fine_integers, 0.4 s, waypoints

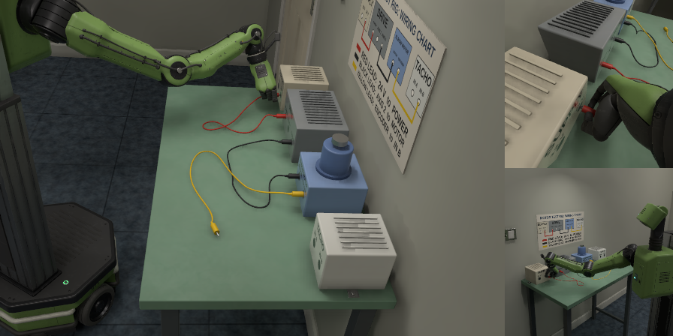R 546 -605 35, 45 -13 -88, -74 -61 -29, 2, tips 18 34 106, 18 57 108, 7 45 62, -10 43 56. Base. Camera -830 -1209 857, 72 34 -60, 49 -87 9
54568,-60519,3497,-26414,13446,-7263,178,1794,3424,10571,1840,5666,10813,660,4538,6244,-996,4350,5551,0,0,0

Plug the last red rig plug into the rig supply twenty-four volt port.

54788,-60733,3590,-26364,13431,-7301,0,2048,4823,9865,2189,4121,9770,662,4541,6237,-994,4353,5544,0,0,0
